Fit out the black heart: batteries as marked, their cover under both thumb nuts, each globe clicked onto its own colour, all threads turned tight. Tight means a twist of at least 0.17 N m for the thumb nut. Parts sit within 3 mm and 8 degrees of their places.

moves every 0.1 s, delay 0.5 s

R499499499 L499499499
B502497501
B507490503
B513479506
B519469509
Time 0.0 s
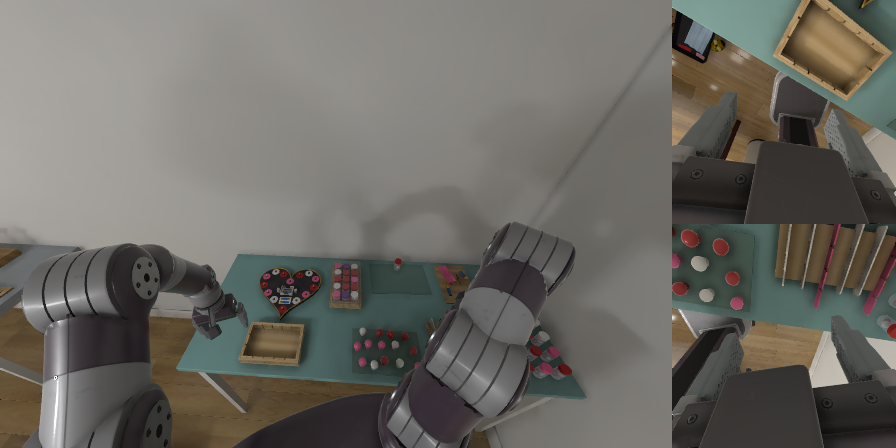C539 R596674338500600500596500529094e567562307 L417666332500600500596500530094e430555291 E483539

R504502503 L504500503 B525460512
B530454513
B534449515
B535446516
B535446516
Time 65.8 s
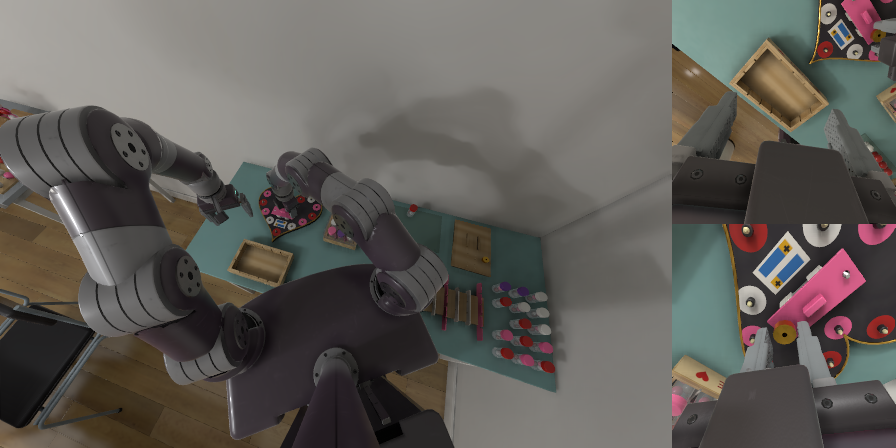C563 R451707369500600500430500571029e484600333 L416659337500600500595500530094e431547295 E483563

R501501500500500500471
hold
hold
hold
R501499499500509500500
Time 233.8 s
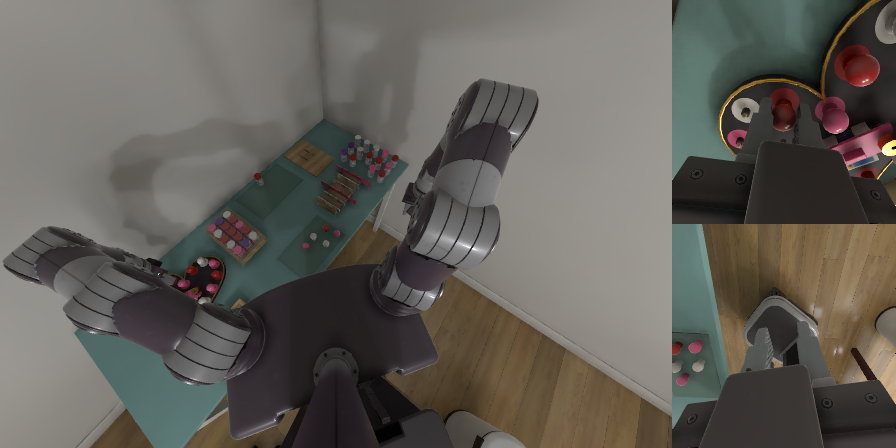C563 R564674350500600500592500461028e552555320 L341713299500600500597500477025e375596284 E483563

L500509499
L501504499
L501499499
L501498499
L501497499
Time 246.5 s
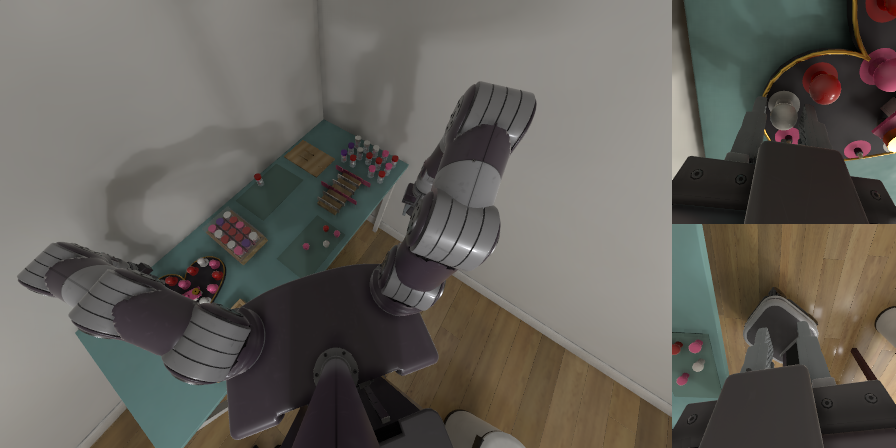C563 R564674350500600500592500461028e552556319 L330715296500600500580500440036e372605280 E483563

L526465506500497500504
L544472511500496499500
L558483515500495499500
L565492517500495499500
L567497518500495499500
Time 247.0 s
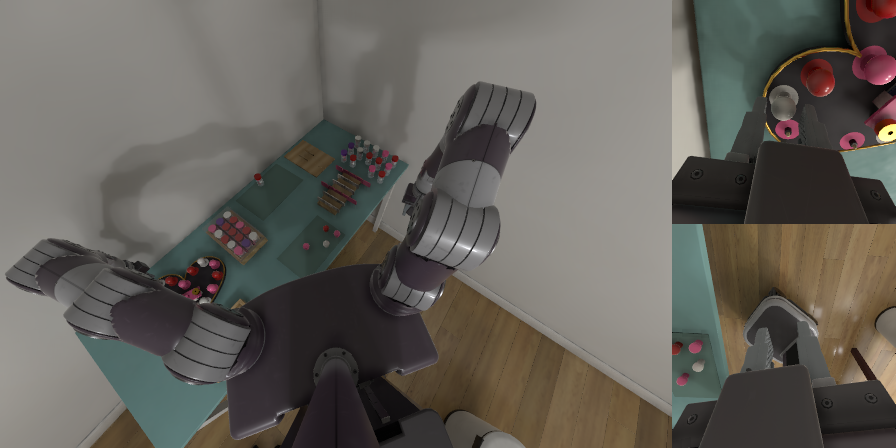C563 R564674350500600500592500461028e552556320 L330709296500600500580500440036e373599280 E483563

L567499517500495499500
L568500517500494499500
L569500517500494499500
L569499518500495499500
L568499518500495499500
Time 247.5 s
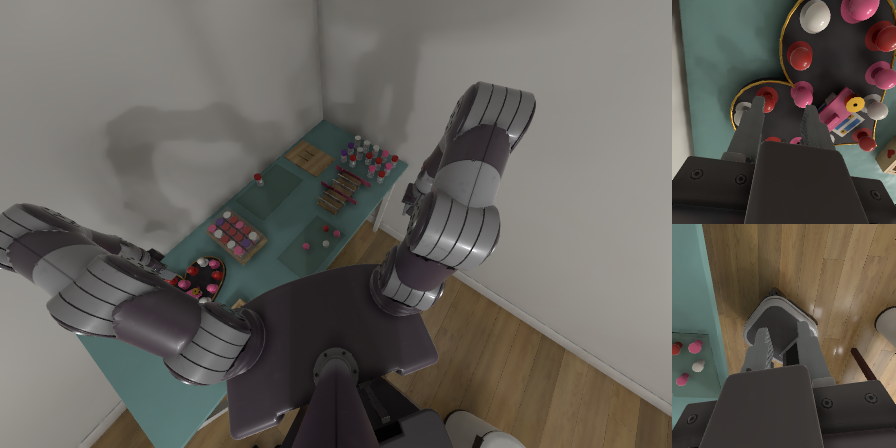C563 R564675350500600500592500461028e552556320 L353697303499600500584501446040e383579287 E483563

L567500517500495499500
L568500517500495499500
L568500518500495499500
L567500518500494499500
L566499518500494500500
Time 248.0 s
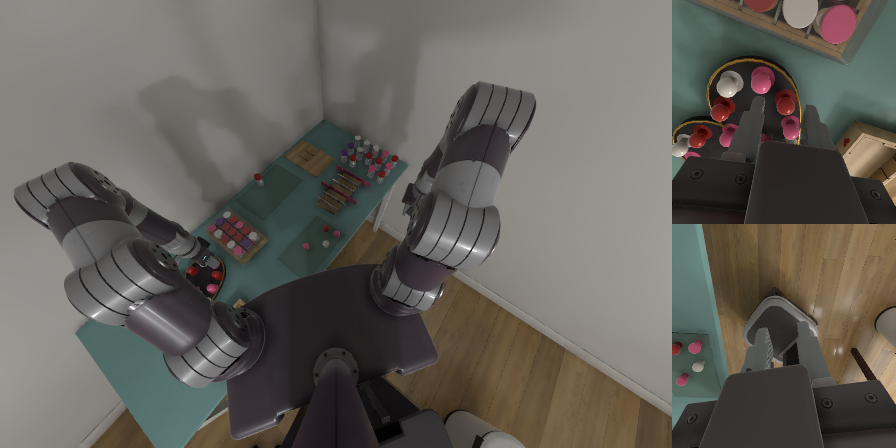C563 R564675350500600500592500461028e552556319 L388697313499600500589501455040e401573300 E483563

L567498519500495500500
L566499520500495500500
L566501521500495500500
L559508519500495500500
L549517513501496499500
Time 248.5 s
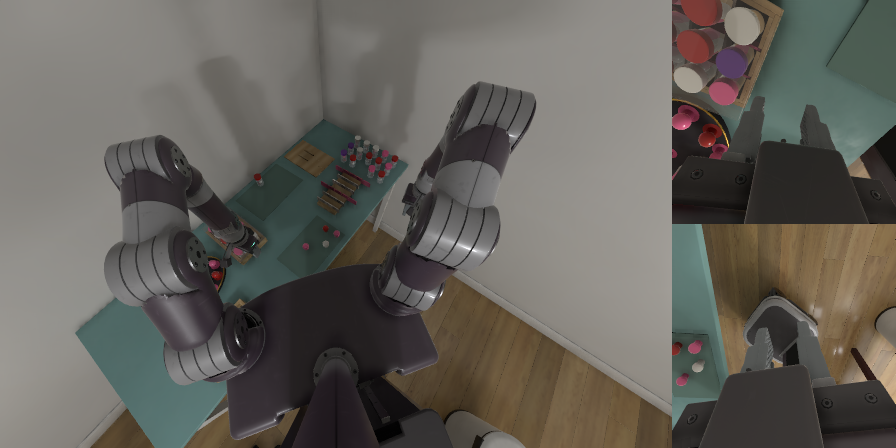C563 R564675350500600500592500461028e552556319 L424697323500600500593500464040e427571313 E483563

L533522507501497499500
L515522503
L505517501500499499500
L501508499
hold
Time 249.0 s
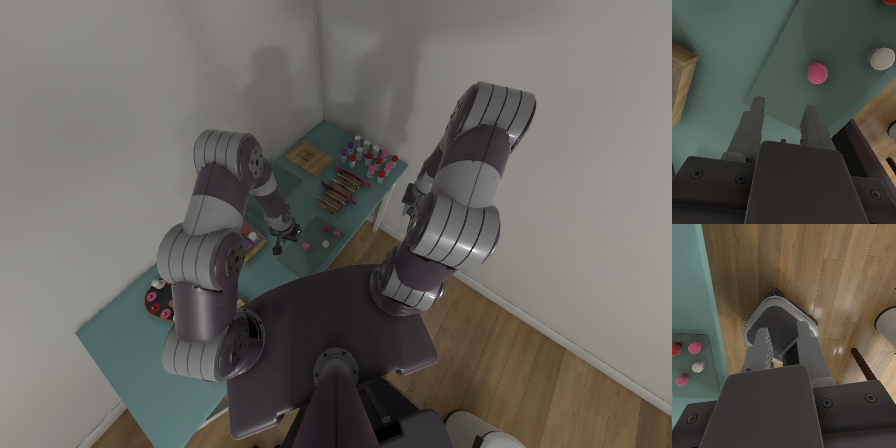C563 R564675350500600500592500461028e551556319 L457699333499600499596501473040e456574318 E483563

hold
hold
L499500499
hold
hold
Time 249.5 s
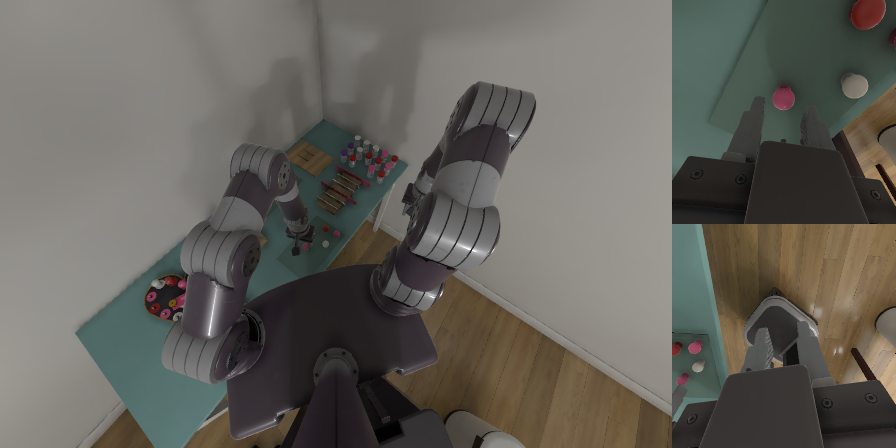C563 R564675350500600500592500461028e552556319 L466708335500600499597500476040e463583321 E483563

L499499499
hold
hold
L499510499
L500520499
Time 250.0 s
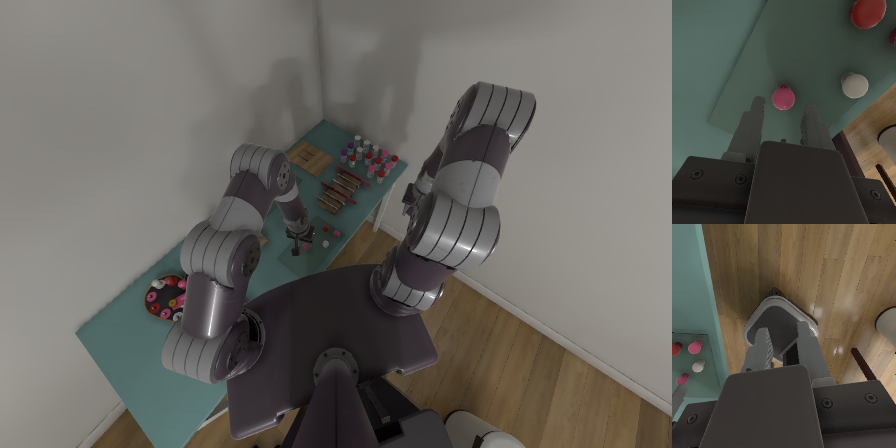C563 R564675350500600500592500461028e551556319 L466709335500600500597500476040e463583321 E483563

L500523499
L500519499501500500500
L499512498
hold
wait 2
L500499499500500500460
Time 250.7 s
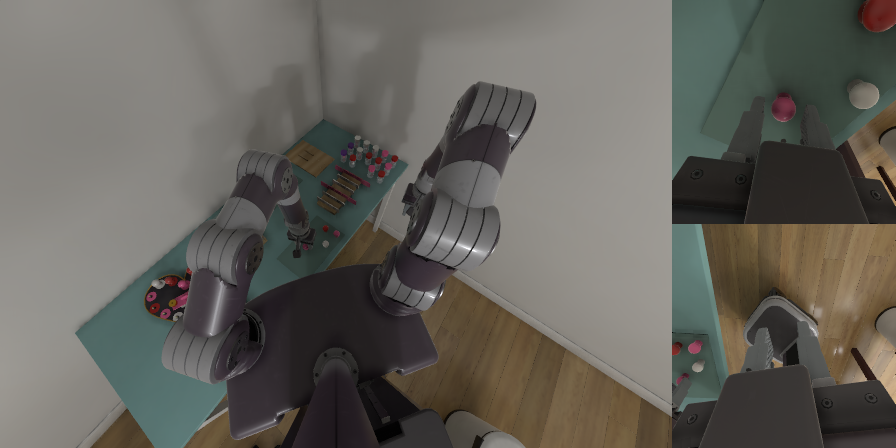C563 R564675350500600500592500461028e551556319 L466715335500600499597500476040e464590323 E483563

hold
hold
L499499499
hold
hold
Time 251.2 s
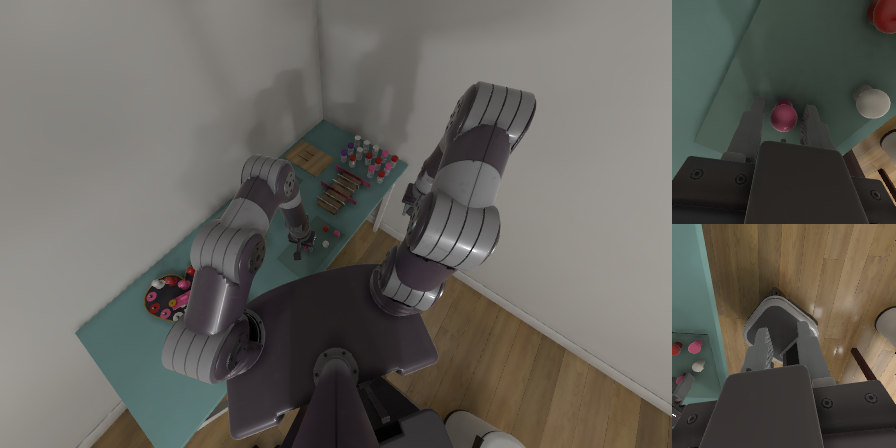C563 R564675350500600500592500461028e551556319 L466719335500600500597500476040e464593323 E483563

L499488499
L499476499
L494465497
L485458494
L467462488
L450472482
L439485478
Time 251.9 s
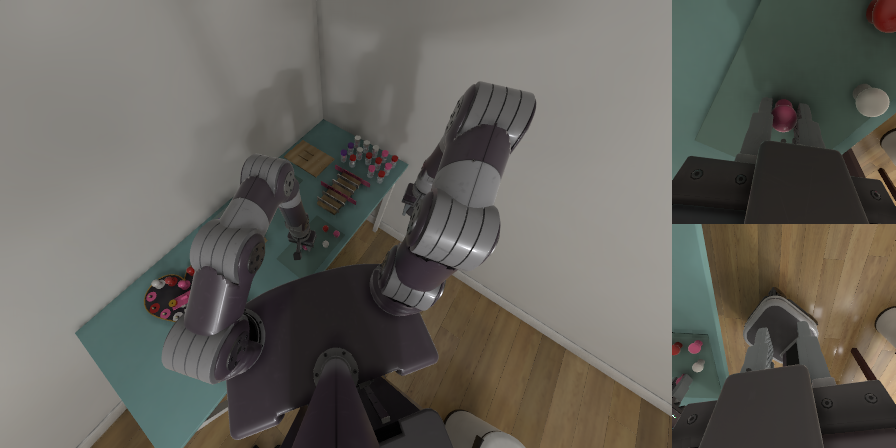C563 R564675350500600500592500461028e551556319 L466717335500600500597500476025e464591323 E483563

L433494476
L432499475
L433498478
L432498479
L431498478
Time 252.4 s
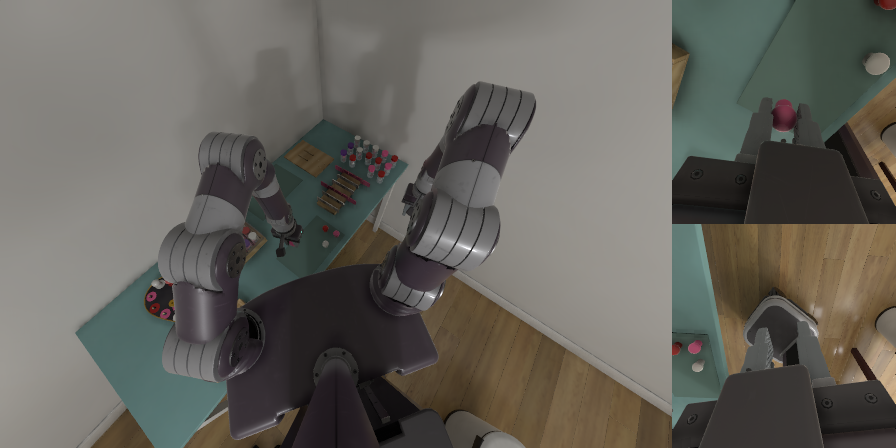C563 R564675350500600500592500461028e551556319 L453699331500600501597500476025e452573318 E483563

L431497479
L430497479
L430498479
L430498479
L429497478500499500500
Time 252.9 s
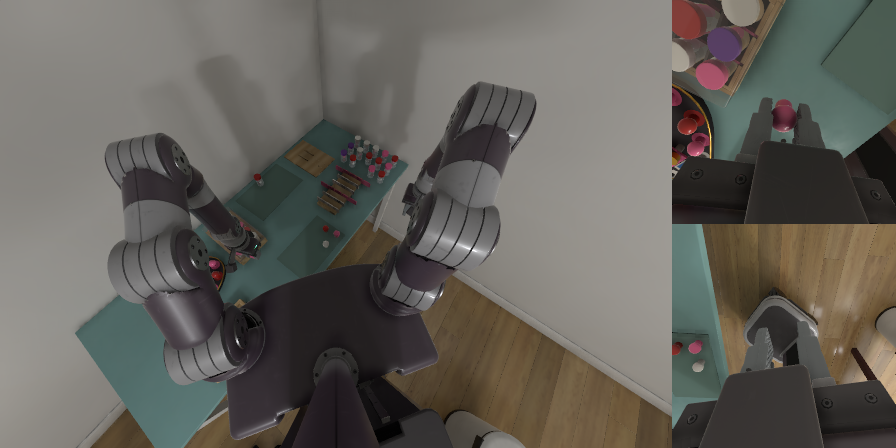C563 R564675350500600500592500461028e552556319 L419698317501600500597499476025e421571312 E483563

L429497478
L431499476
L432500475
L432501475
L434502476
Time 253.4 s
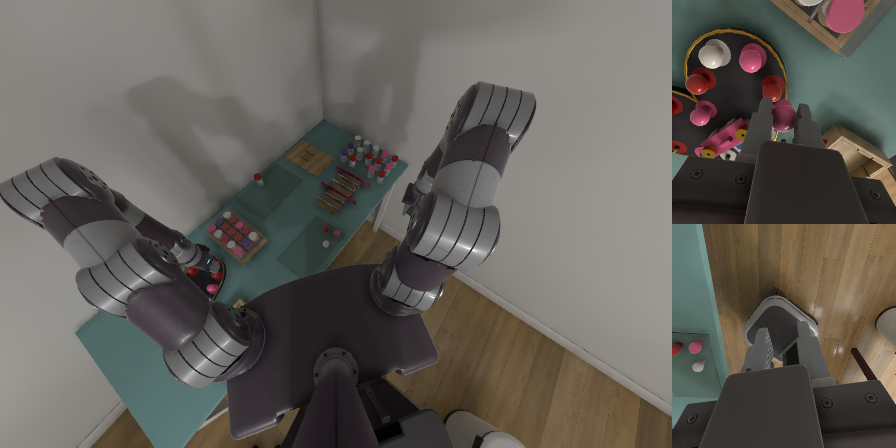C563 R564675350500600500592500461028e552556319 L384698305500600500597500476025e393572298 E483563

L441508478
L450514481
L468518487
L485518493
L496512498
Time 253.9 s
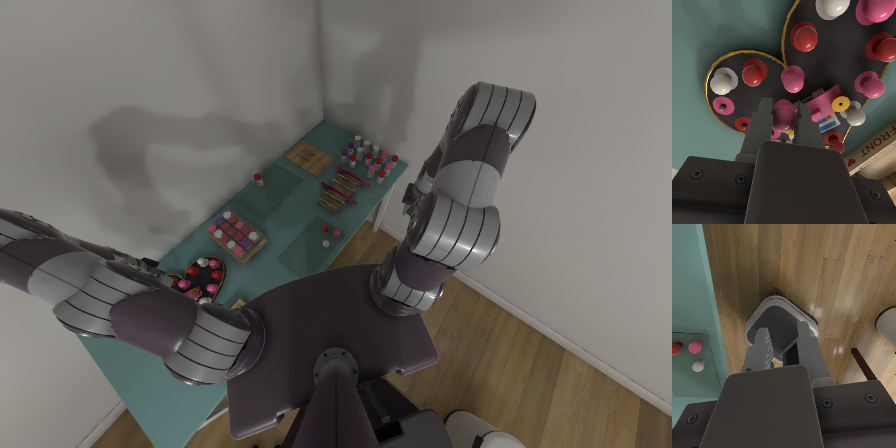C563 R564674350500600500592500461028e552556320 L347697293501600500597499477025e377579280 E483563

hold
hold
hold
L500499499
hold
